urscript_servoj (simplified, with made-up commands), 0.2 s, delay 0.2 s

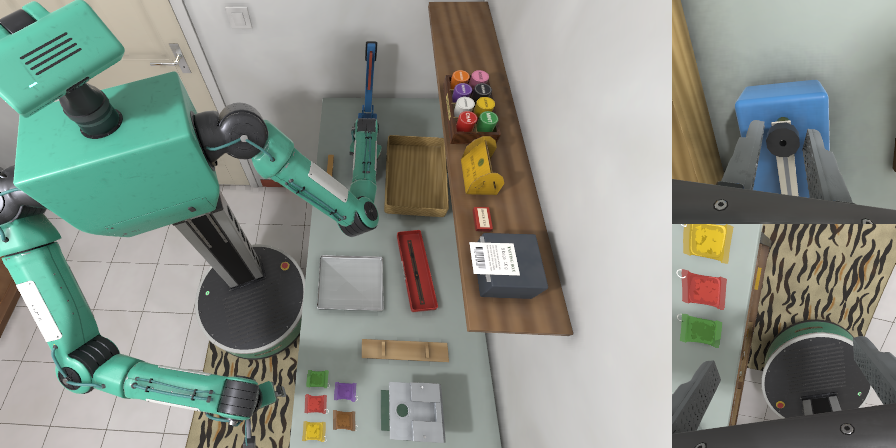R joints 50 3 -66 75 46 -96 61, 570 74 195, 0 0 -100, 0 -100 0, 110. L joints 31 33 144 97 -42 -87 163, -110 655 93, 0 0 -100, -66 -75 0, 33. Torso joints 867. Base. Camera 678 285 1229, -45 13 -88, 35 94 -4
right: servoj([0.8699, 0.0468, -1.1518, 1.3028, 0.7994, -1.6690, 1.0590])
right: rq_move(0)
left: servoj([0.5345, 0.5779, 2.5150, 1.6972, -0.7375, -1.5185, 2.8523])
left: rq_move(178)
set_torso([0.867])
set_base([0.000, 0.000, 0.0000])

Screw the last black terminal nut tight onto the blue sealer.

right: servoj([0.8698, 0.0471, -1.1518, 1.3036, 0.7993, -1.6693, 1.0594])
left: servoj([0.5321, 0.5799, 2.5168, 1.6955, -0.7376, -1.5207, 2.8528])
left: rq_move(255)
set_base([0.000, 0.000, -0.0002])
